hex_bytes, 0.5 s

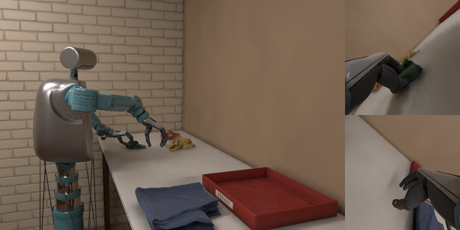R -80 336 1370, 1 100 0, 99 0 17, 42, tips 16 19 124, 21 75 125, 4 75 125. L -302 494 1997, 57 82 3, -82 57 -4, 6, tips 16 -39 121, 20 -60 124, 5 -61 124. Base. Camera 520, 0 14 99, 100 -1 0

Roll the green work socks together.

8008008008008008008FF8008008008008008008008008008067FB80C87C7FF803FFF7E38EE87E80977284D7F87D382E800800800
